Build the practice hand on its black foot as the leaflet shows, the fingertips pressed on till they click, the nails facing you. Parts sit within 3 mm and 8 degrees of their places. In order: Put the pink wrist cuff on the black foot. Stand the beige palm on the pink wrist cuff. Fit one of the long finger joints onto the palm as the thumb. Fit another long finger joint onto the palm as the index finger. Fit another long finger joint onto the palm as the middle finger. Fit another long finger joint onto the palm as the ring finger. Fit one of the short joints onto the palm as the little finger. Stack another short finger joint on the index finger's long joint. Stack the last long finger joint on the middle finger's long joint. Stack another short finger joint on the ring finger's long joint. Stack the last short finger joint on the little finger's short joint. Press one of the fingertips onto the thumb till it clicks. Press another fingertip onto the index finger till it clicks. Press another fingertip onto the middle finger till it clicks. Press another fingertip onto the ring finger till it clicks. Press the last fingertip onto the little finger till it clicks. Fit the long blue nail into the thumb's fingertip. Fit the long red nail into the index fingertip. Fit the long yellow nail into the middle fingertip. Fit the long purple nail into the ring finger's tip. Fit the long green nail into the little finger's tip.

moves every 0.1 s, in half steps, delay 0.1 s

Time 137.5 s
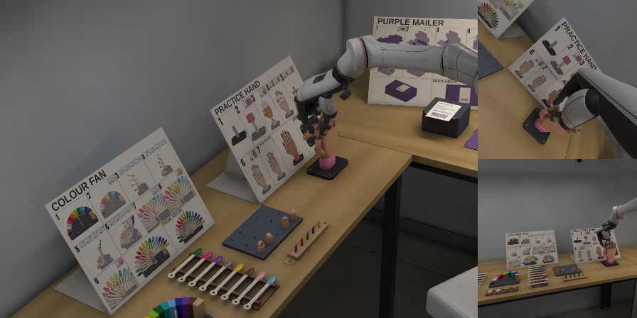C531 R542762719506598517408500539003t522548676i523581678m509564589r485561580l469559573e636684621

R501508496502500498500
R499508494
R499508494502500498500
R501510496502500498500
R503512496502500498500
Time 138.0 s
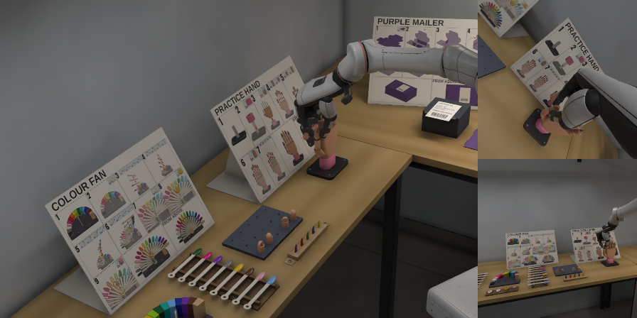C531 R542764718507598519407499537003t522548676i523581678m509564589r485561580l469559573e636684621

R502514498
R502516498
R502516498
R502518498
R502518498
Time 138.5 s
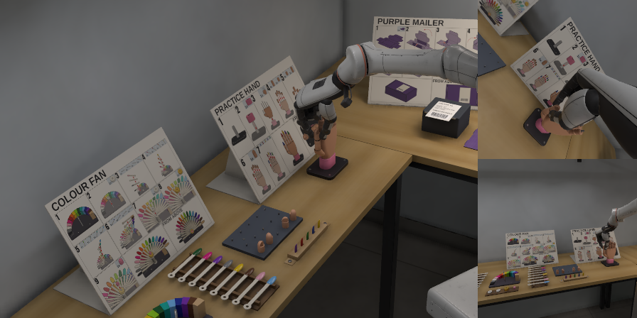C531 R542765718507598520407499537003t521548676i523580678m509564589r485561580l469559573e636684621

hold
hold
R502506498
R502500500498500500500
R506498503496500501500
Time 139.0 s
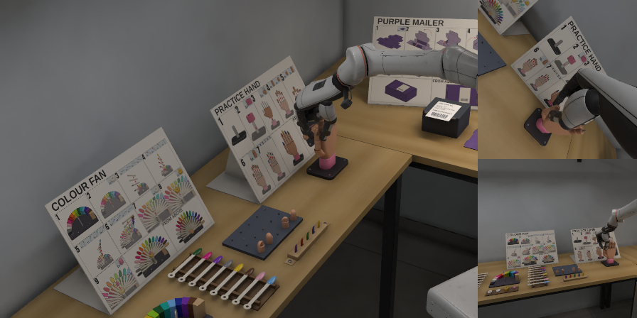C531 R542766718507598520407499537004t522547676i523580677m509564589r485561580l469559573e636684621

R507498505493500503500
R505498505495500503500
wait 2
Rt501512497i502490497
R502498498t500504499i500497499
Rt500499500i500501500
Rt500499500i500501500
